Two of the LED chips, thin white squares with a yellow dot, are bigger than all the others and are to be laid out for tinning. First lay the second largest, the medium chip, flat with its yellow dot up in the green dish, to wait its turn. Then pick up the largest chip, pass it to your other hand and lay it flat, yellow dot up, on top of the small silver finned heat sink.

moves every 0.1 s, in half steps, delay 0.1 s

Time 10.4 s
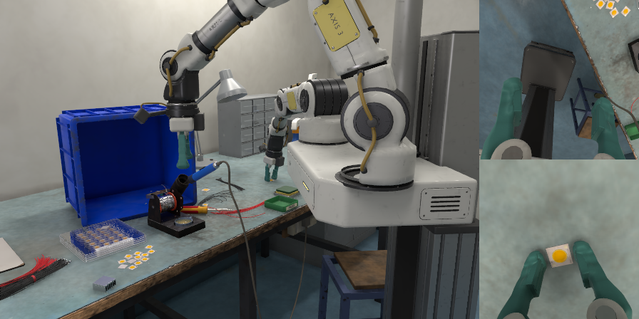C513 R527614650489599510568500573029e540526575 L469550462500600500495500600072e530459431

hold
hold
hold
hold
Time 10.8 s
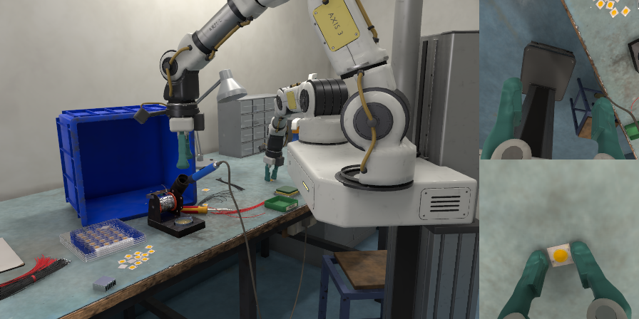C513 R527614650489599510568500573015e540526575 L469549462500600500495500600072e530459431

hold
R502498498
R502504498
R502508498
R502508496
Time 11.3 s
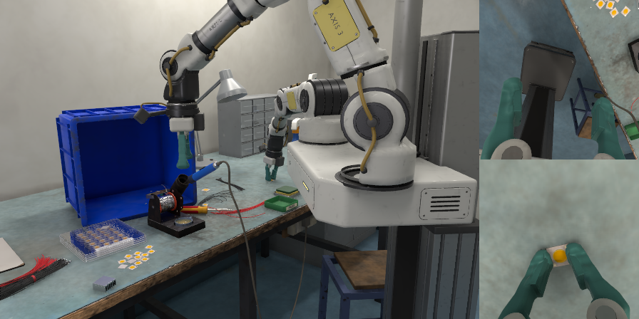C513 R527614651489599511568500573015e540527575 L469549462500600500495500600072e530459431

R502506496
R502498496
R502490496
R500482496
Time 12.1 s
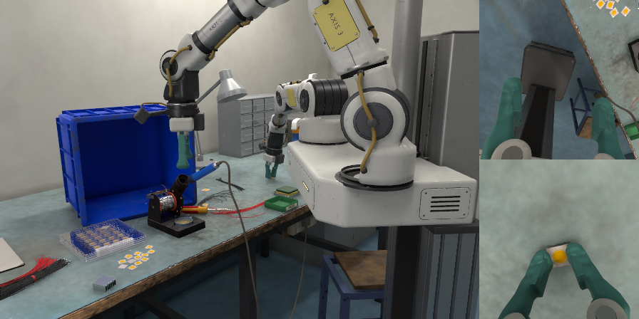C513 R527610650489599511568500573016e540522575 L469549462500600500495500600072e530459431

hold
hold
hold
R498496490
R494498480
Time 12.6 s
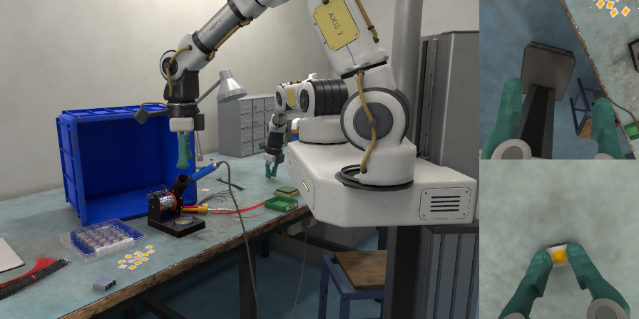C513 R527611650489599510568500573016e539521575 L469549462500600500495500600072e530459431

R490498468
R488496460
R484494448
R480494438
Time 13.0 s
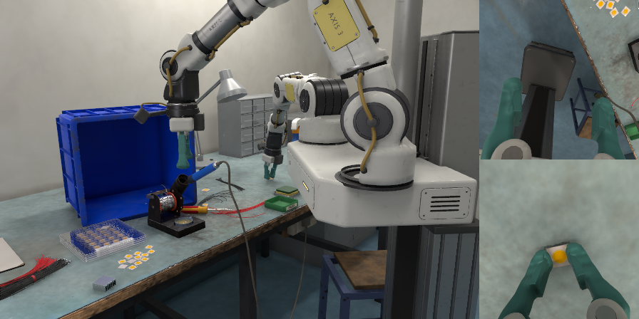C513 R525611644489599511568500573016e536511574 L469550462500600500495500600072e530459431

R476494428
R474494418
R474492412
R474490406
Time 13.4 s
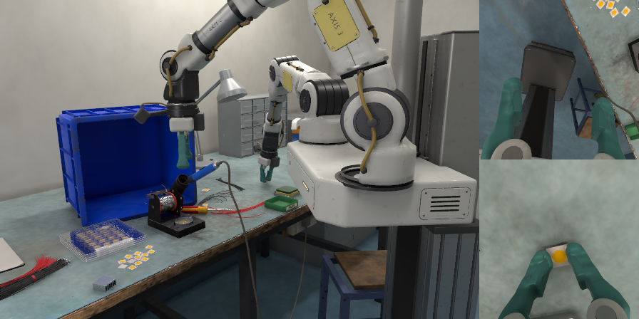C513 R520610629489599511568500573016e533498570 L469550462500600500495500600072e530459431

R478488402
R486484402
R500482402
R514482404
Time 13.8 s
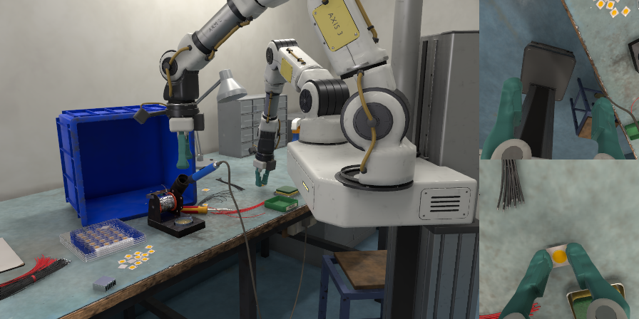C513 R516607609489599511568499573016e532487564 L468550462500600500495500600072e530459431

R528486406
R538490406
R542496410
R540500414
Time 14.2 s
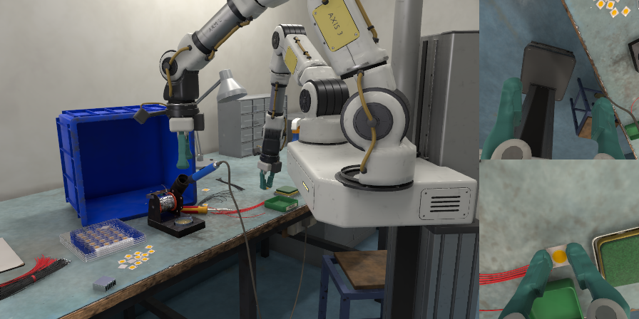C513 R521605590489599511568500573016e539479561 L469550462500600500495500600072e530459431

R534502424
R530502436
R522502454
R516502468
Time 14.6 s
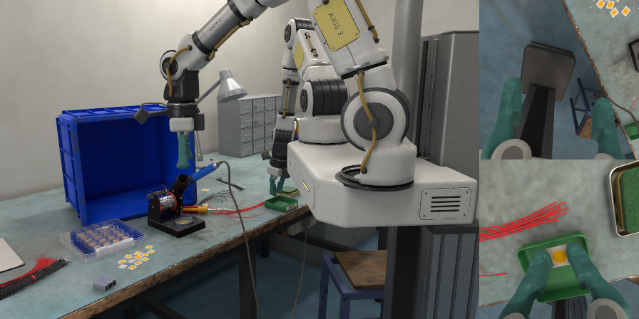C513 R528605575489599511568500573015e546477561 L469549462500600500495500600072e530459431

R508500482
R504500492
hold
hold
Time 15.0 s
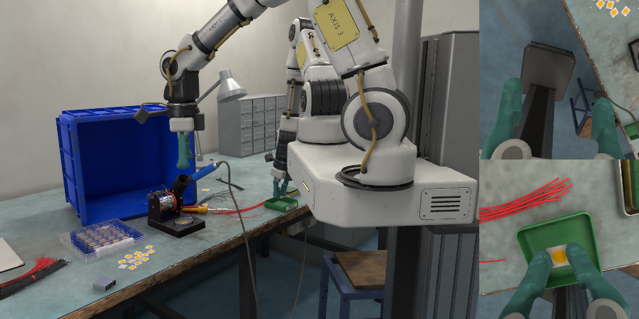C513 R529606572489599510568500573015e548477561 L469549462500600500495500600072e530459431

hold
R498512498
R496526498
R498530498
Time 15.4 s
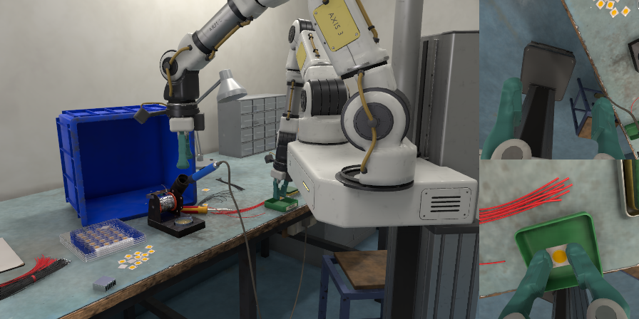C513 R529609572489599510568500573015e547480563 L469549462500600500495500600072e530459431

R500524498
R502516498
R502510498502500500516
hold
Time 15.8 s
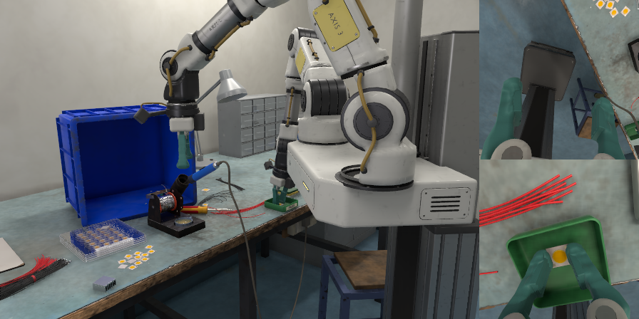C513 R529613572489599511568500573015e548484566 L469549462500600500495500600072e530459431

hold
hold
hold
hold
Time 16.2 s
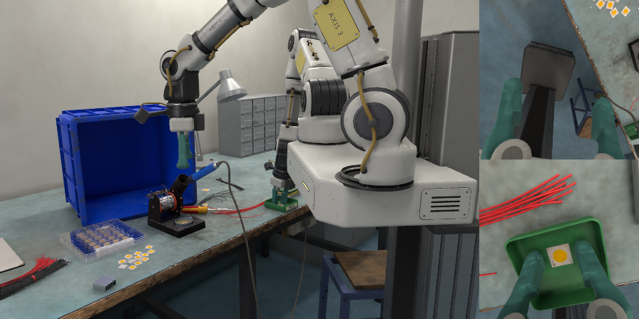C513 R529613572489599511568500573031e548484566 L469549462500600500495500600072e530459431

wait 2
R502474498 L508498510502506504468
R500450498 L514498522504514508500
R484432510 L522496536506522514500
R464432526 L526496544508526518500
R440452544498498500500 L526496550510530520500
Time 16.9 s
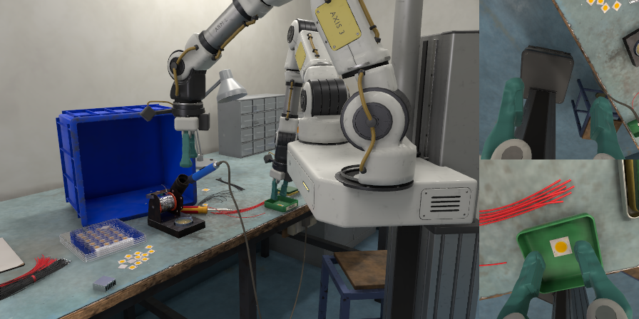C513 R527603574489599511568499573031e543473557 L472549468493600503507497600048e534457431

R422478556498494500500 L526496552510530518500
R414494562500492500500 L526494552510530518500
R412500562500490500500 L528494552510530518500
R414500560502490502500 L530496550510530518500
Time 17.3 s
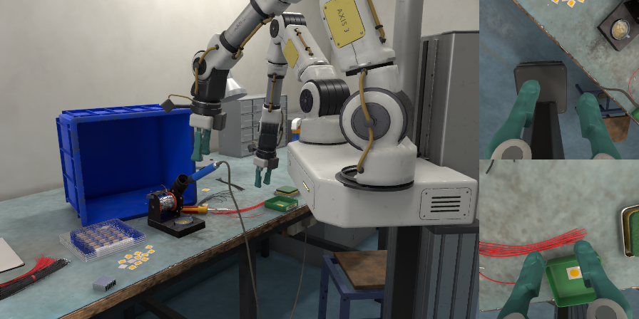C513 R511599586488599510565500576031e528476554 L477549479482598512529493596040e539456431

R414500560502490502500e438538498 L530494550510530518500
R416500560502490500500e442544500 L528494550510530520500
R414502560502490500500e448550504 L528494552510530520500
R414504562502490500500e456556508 L528496552510530518500
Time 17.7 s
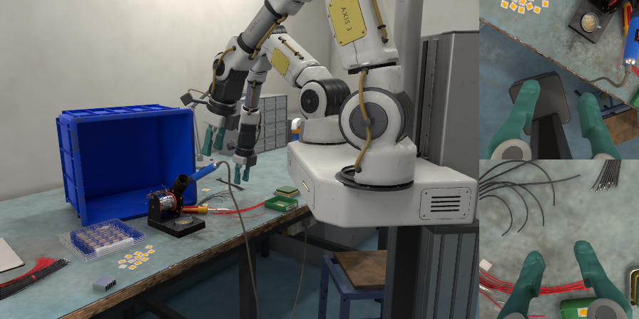C513 R493599598488599509559500581031e516484554 L482548490472593524549493587040e542455431

R414504562500490502500e460564512 L530496552510530518500
R418506560500490502500 L530494552510530518500
R418508560502490502500 L530494552510530518500
R424514558502492502500 L530496548508528518500
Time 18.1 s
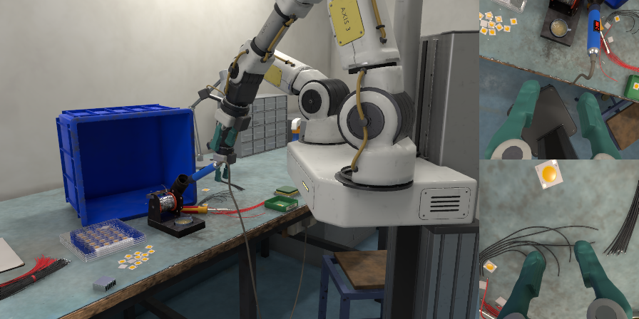C513 R475601611487599507553501585031e509499556 L488547501467587536568495574040e543455432

R432522552502492502500 L526496542508524516500
R458530534 L522496534508520512500
R484534516 L516496524506514508500
R498522506 L512496510502508506500
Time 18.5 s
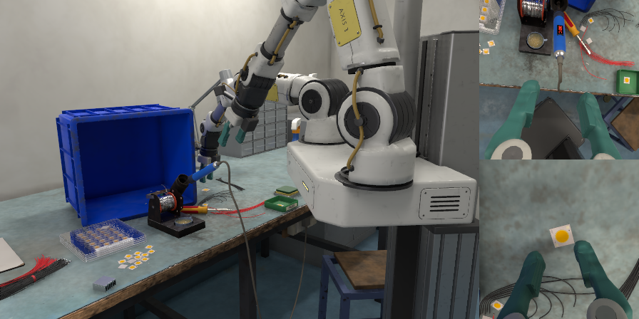C513 R463606620487599507549500587031e507516559 L492547510465582546579499561040e544455434

hold
L502498498
hold
hold
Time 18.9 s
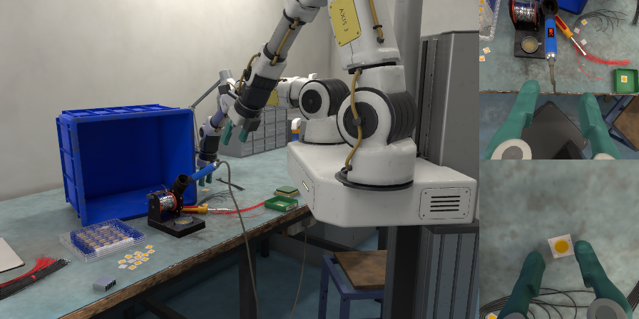C513 R462608621486599508549500587031e507517559 L493547511465581547580500560040e544455434

hold
R504498498
R504498500 L502496496
L502496494
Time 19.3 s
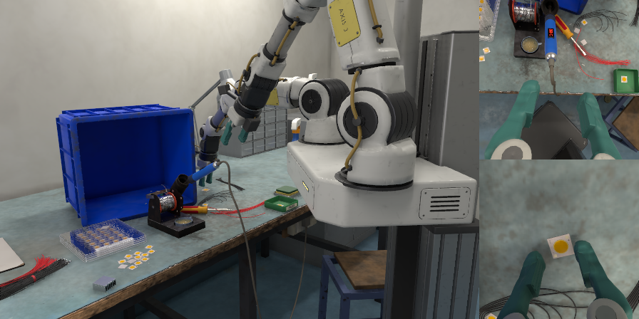C513 R463609621486599508549500587031e507517559 L493546511465581547580500560040e544455434

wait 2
L502498498
hold
R502504498
R504514498500498500500
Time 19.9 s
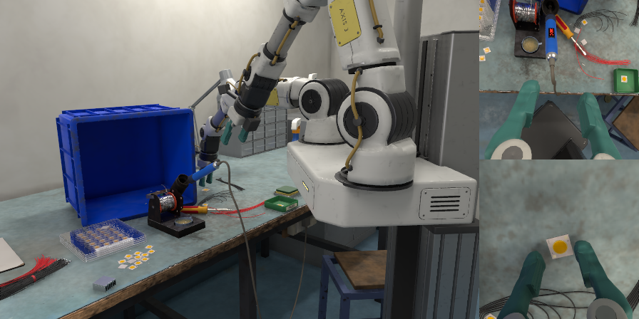C513 R463609621486599508549500587031e507518560 L493546510465581547580500560040e544455434

R504518498
R502516498500498500500
R502510498
R502506498
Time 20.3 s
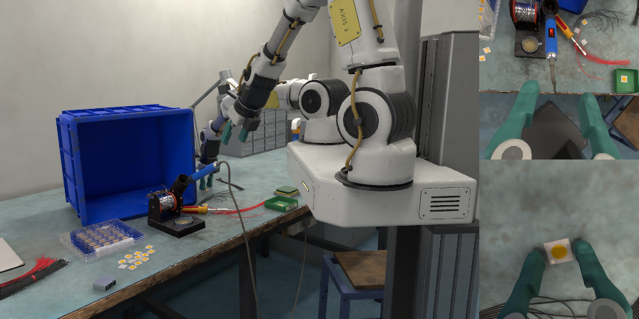C513 R463613621486599507548500588031e508522560 L493546510465581547580500560040e544455434

hold
hold
hold
R502498498500500500487
hold
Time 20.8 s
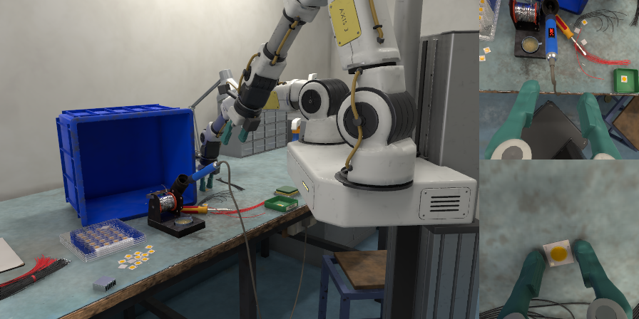C513 R463614621486599507548500588031e508523560 L493546510465581547580500560040e544455434

hold
R502496498
hold
hold
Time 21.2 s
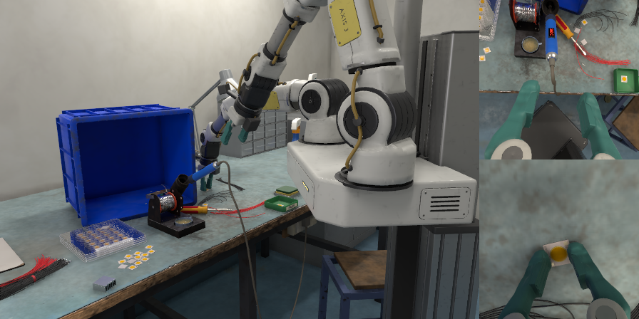C513 R463614621486599507548500588018e508523560 L493546510465581547580500560040e544455434

R502500498
R502506498
R502508498
hold
R502502498500500500500
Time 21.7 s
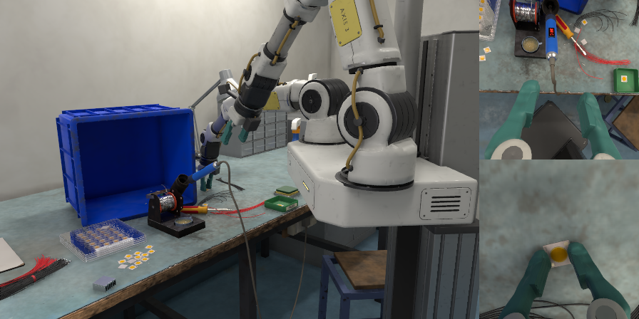C513 R463614621486599508548500588019e508524560 L493546510465581547580500560040e544455434

R502494498
R502486498
R502476498
R502478496
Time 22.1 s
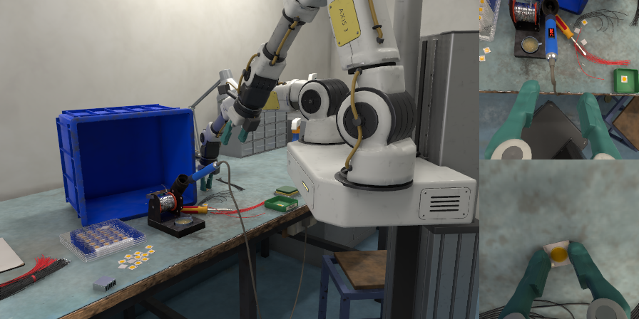C513 R463613621486599507548500588019e507521560 L493546511465581547580500560040e544455434

hold
R502496498
hold
hold
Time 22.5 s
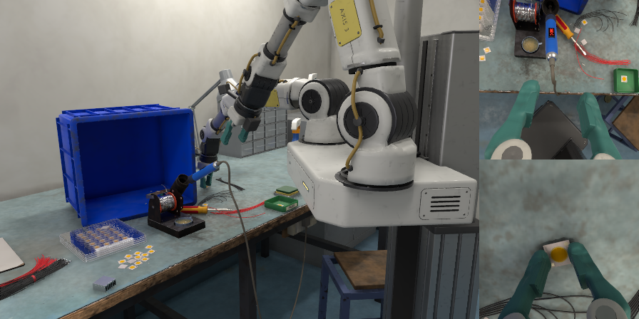C513 R463611621486599507548500588019e507520560 L493546510465581547580500560040e544455434

hold
R508494492500498500500 L506502514504504502500
R516492486500494500500 L512506534508508502500
R524490478500490500500 L516508554512512504500
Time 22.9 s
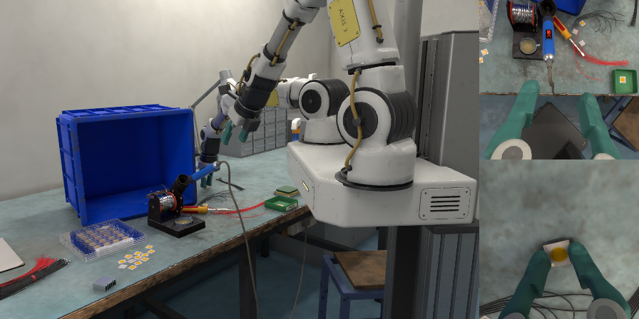C513 R464610620486599507547500589019e507517560 L494547514465580550582500558040e543456436

R530488470500486500500 L518510566514514506500
R536482460500482500500 L522516572516514508500
R540474454500478500500 L520520572516514508500
R544464446500476500500 L518524570516516508500
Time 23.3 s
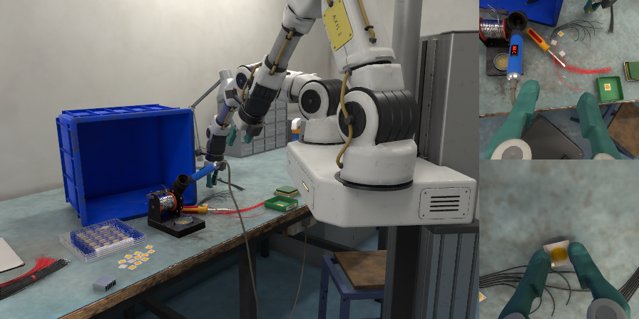C513 R471607613485599506535500593019e509504559 L497551529467573560587498549040e543460447

R548456440500472500500 L514530568516516508500
R550450436498468500500 L512538564516516508500
R552444432498466498500 L510542562516516508500
R552440432498468498500 L508544558516514508500
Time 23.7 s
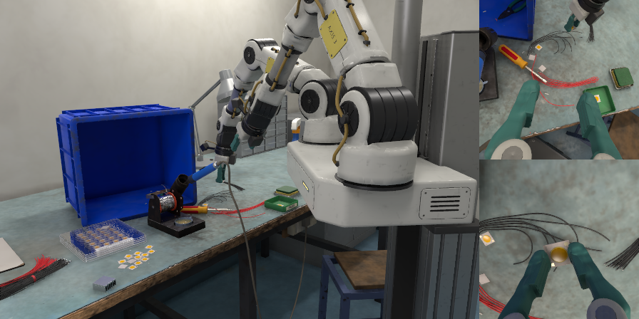C513 R481598600484599503515499599019e517486555 L499559543471565571592498539040e543468460

R550440432498466498500 L506548556516514506500e498558562
R548442434498466500500 L506548556516514506500e496562558
R546444436498468500500 L504548558514514506500
R540450444498474498500 L502544558514512506500
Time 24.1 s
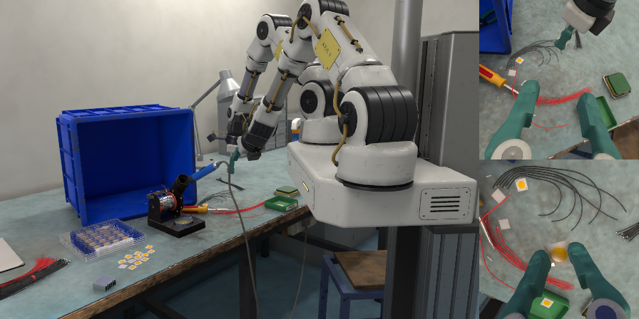C513 R490586587484599499492499600019e526472548 L500569555476556579596498530040e541480472

R534458454498478498500 L498542558512512506500
R526468464498482498500 L494540560510510506500
R518478476498488500500 L490534560508508504500
R510488486498494500500 L490520554506504502500
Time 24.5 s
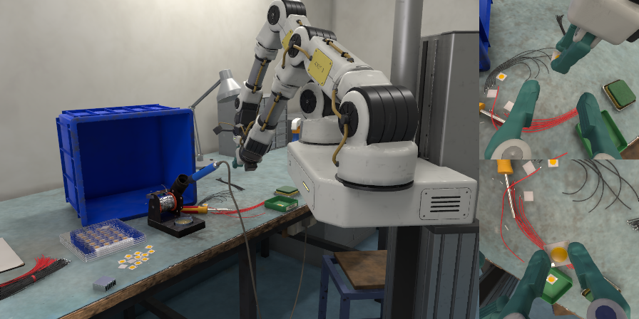C513 R496579579484599497479500598019e532465542 L499578568481550585597500522040e537494479

L490506546
L492498536
L494496528
L496498518
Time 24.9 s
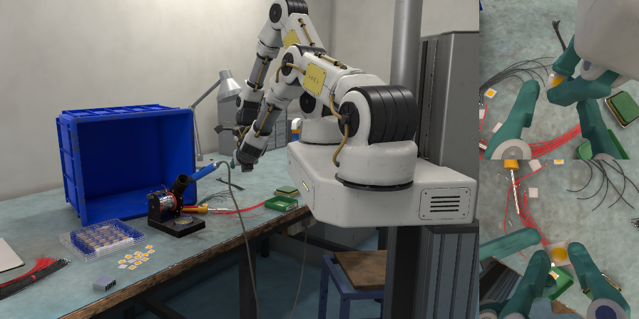C513 R496579579485599496478500598019e532465542 L497579576481549585598500522040e535501481

L498498510
L498498504
L500496500
hold
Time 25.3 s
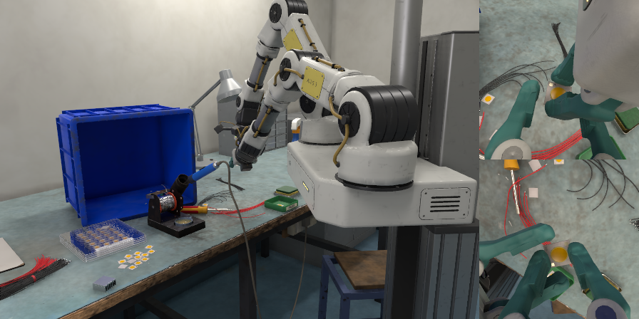C513 R496579579485599496478500598019e532465542 L496579578481549585598500522040e534502481

hold
hold
hold
hold
R500498498
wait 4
L500500500500500500483
hold
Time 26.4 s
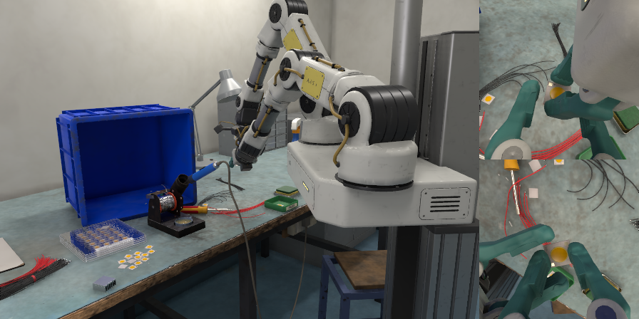C513 R496579579485599496478500598019e532465542 L496579578481549585598500522040e534502481

hold
hold
hold
hold
